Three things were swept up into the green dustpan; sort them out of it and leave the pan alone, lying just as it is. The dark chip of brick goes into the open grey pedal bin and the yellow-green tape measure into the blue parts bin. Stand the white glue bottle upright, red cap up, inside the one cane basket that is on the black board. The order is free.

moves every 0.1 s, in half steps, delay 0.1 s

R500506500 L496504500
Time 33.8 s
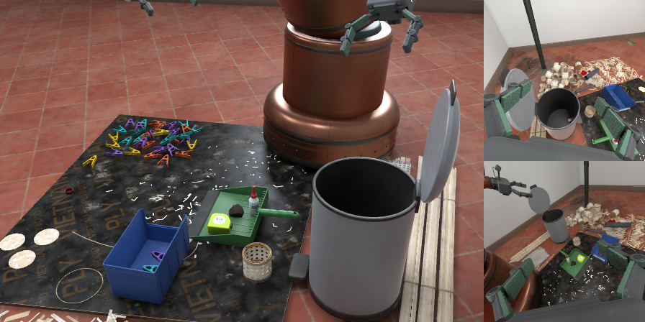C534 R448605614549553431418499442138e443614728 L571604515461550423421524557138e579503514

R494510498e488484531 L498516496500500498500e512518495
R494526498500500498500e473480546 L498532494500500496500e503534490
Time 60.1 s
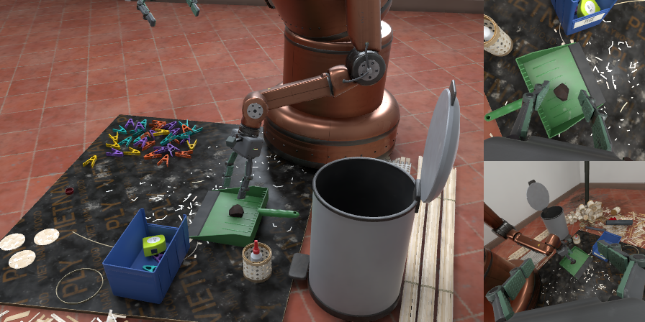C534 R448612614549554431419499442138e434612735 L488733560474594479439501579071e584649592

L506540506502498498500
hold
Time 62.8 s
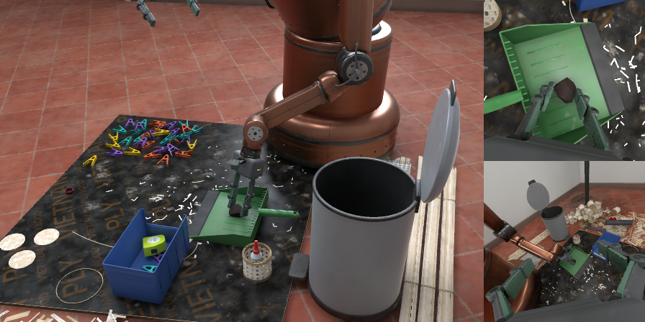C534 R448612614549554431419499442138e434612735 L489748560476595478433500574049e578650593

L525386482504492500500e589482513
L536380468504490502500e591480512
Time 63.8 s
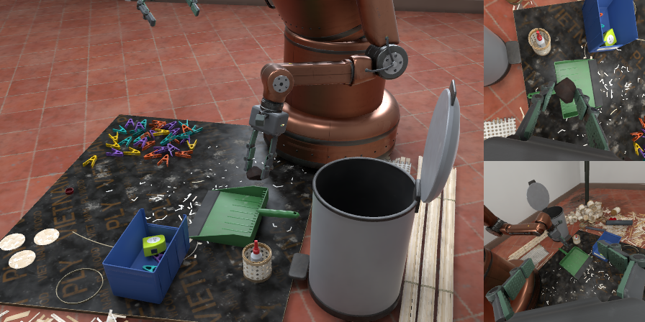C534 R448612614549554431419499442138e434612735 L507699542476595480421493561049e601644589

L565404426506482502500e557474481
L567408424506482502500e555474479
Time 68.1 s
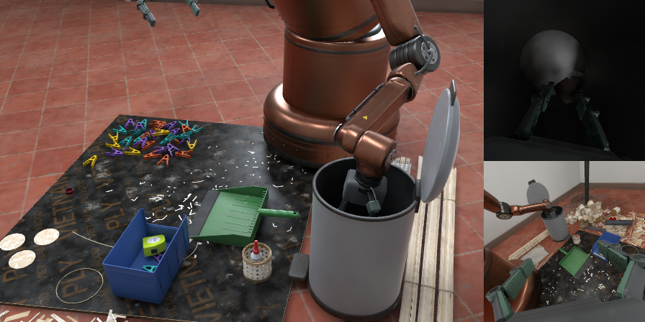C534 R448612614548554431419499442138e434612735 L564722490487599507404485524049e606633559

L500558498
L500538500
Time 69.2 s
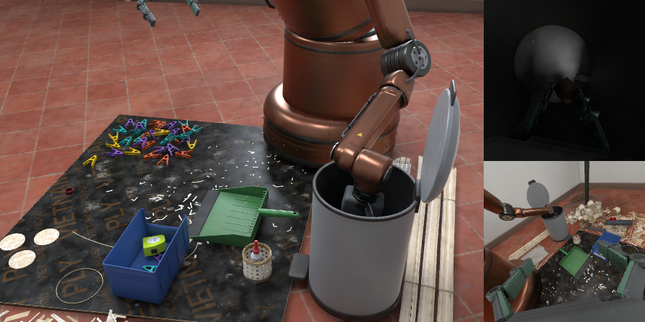C534 R448612614549554431419499442138e434612735 L564731490487599506404486524049e603635559

hold
hold
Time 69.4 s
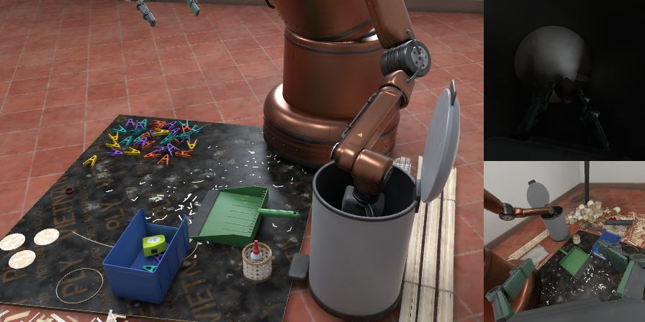C534 R448612614549554431419499442138e434612735 L564731489487599506404486524049e603634559

L500506498500500500513
hold
hold
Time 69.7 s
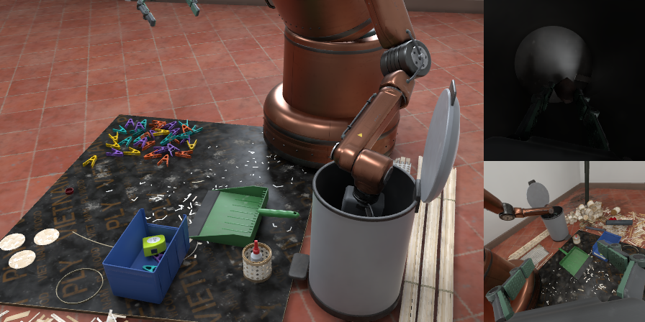C534 R448612614549554431419499442138e434612735 L564731489487599506404486524051e603634559

hold
hold
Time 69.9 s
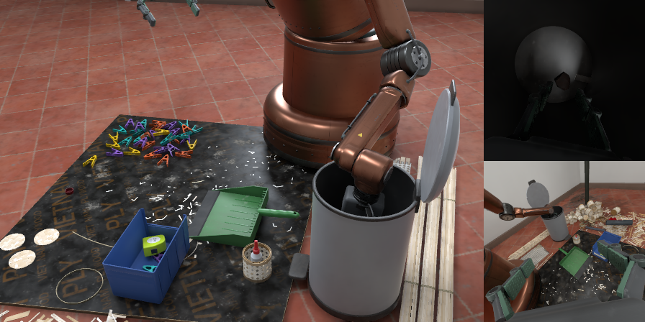C534 R448612614549554431419499442138e434612735 L564731489487599506404486524063e603634559

hold
L498502500
L498476500
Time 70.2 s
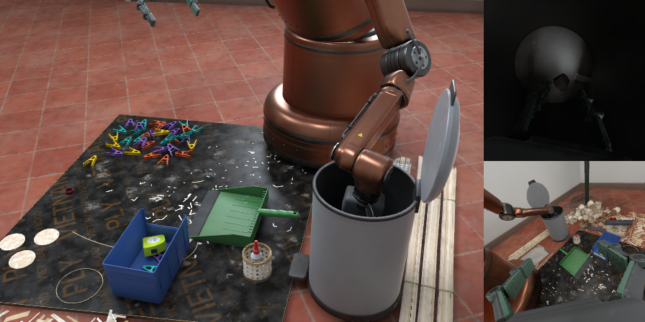C534 R448612614549554431419499442138e434612735 L564731489487599506404486524063e603634559

L498444500
L500410498
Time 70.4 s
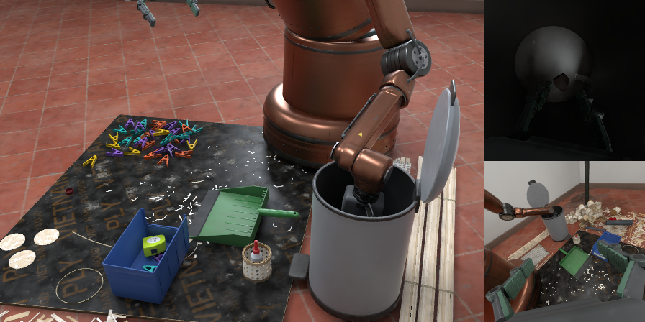C534 R448612614549554431419499442138e434612735 L564729489487599506404486524063e605634559

L500390500e579468521
L500380500e575466519
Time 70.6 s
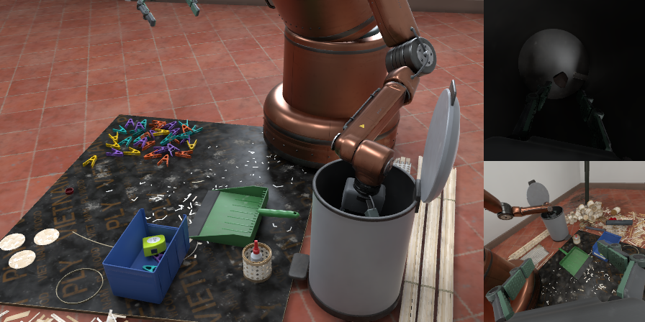C534 R448612614549554431419499442138e434612735 L564720489487599506404486524063e609631560

L500374498e571464514
L500374498e568460508
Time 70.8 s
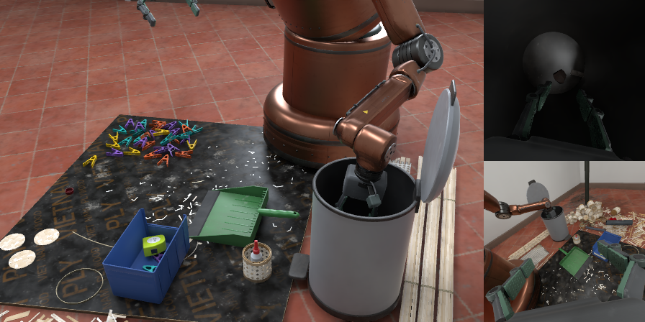C534 R448612614549554431419499442138e434612735 L564709490488599505404487524063e613629560

L500374498502500500514e564458504
L500374498e558456500
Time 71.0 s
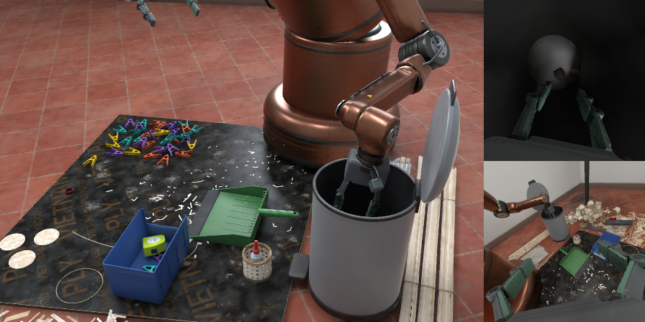C534 R448612614549554431419499442138e434612735 L564698489487599505404487524063e617627559

L500372498502500500526e558452496
L498372498498500500500e573432490
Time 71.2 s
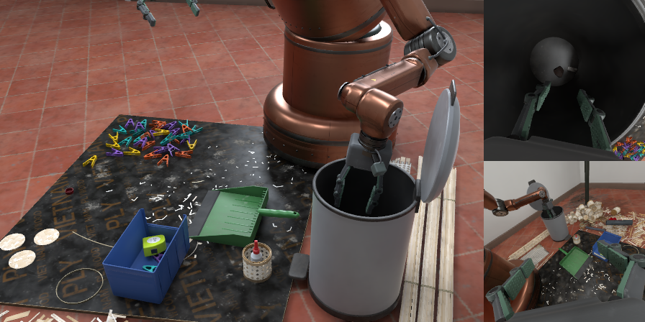C534 R448612614549554431419499442138e434612735 L564687489487599505404487524073e619624557

L498374500494500500500e576430495
L498376500482500501500e573440513
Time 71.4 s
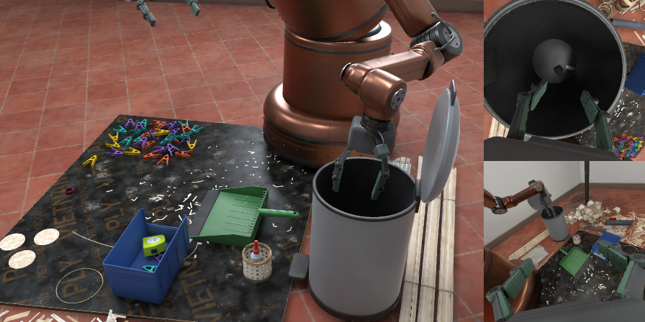C534 R448612614549554431419499442138e434612735 L565676489488599504404487524089e624618555

L498382498474500502500e566456532
L498396498472500500500e558468540
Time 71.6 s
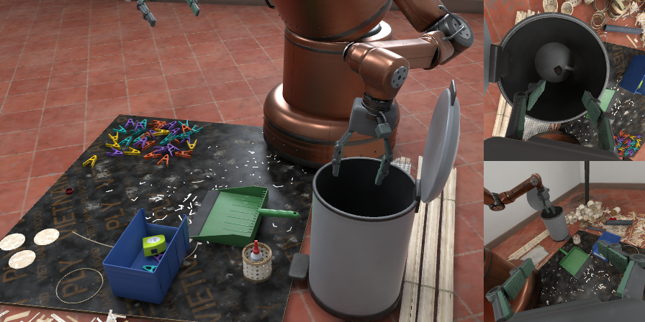C534 R448612614549554431419499442138e434612735 L564665489487599498404488525090e628615555

L498414496476500501500e548474537
L498446496
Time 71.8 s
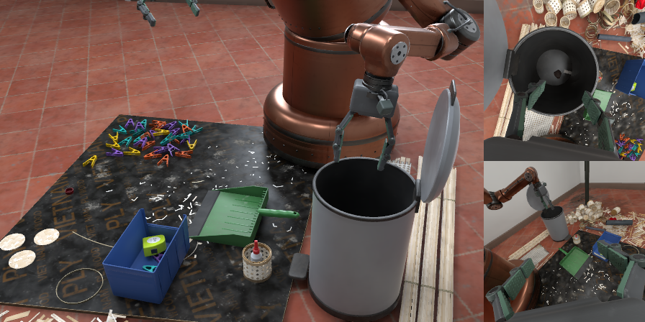C534 R448612614549554431419499442138e434612735 L564655489487599489404490526090e630613556

L498476498494500502500
L498496498
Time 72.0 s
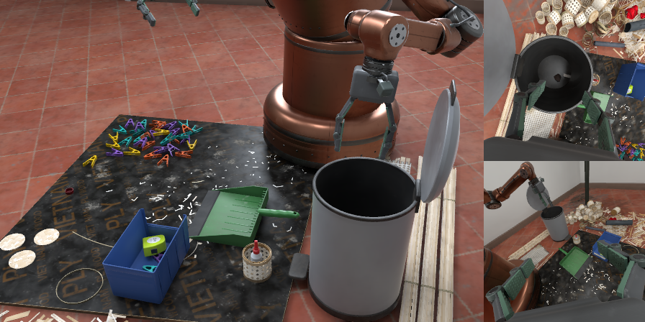C534 R448612614549554431419499442138e434612735 L564651489487598485404492526090e631612556

L498504500500500500500
hold
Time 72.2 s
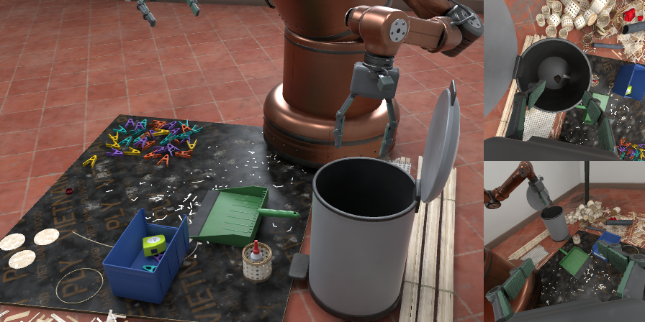C534 R448612614549554431419499442138e434612735 L564650489487598484404491526090e631612556

hold
hold
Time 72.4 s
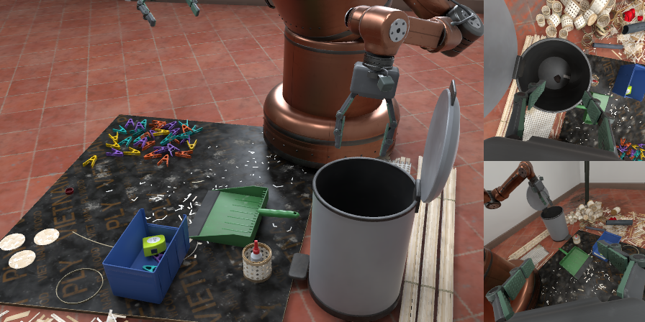C534 R448612614549554431419499442138e434612735 L564650489487598484404492526090e631612556

hold
hold
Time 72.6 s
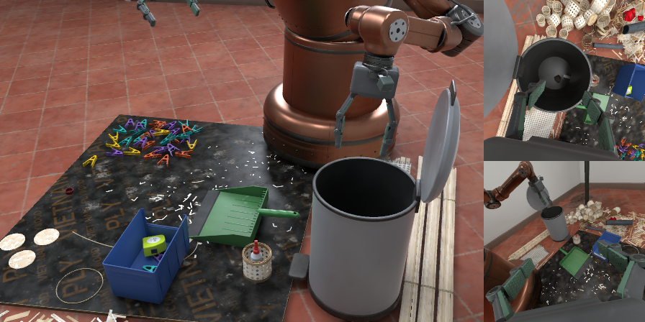C534 R448612614549554431419499442138e434612735 L565650489487598484404492526090e631612556

hold
hold
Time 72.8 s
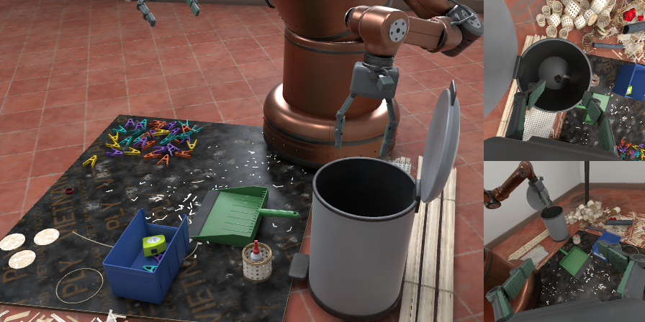C534 R448612614549554431419499442138e434612735 L565650489487598484404492526090e631612556

hold
hold
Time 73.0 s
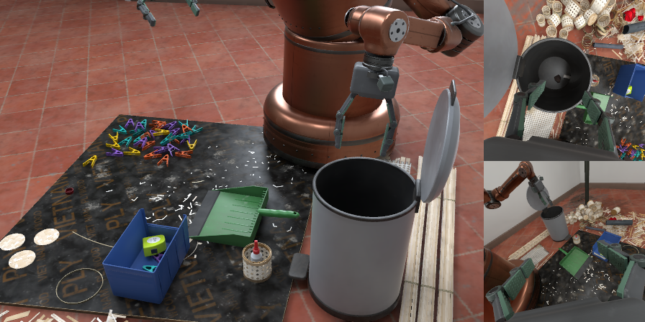C534 R448612614549554431419499442138e434612735 L565650489487598484404492526090e631612556

hold
hold
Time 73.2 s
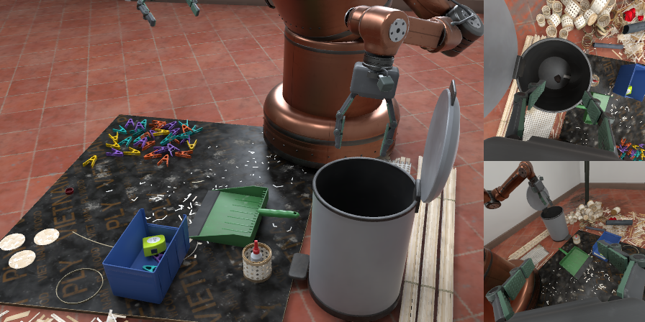C534 R448612614549554431419499442138e434612735 L565650489487598484404492526090e631612556

done
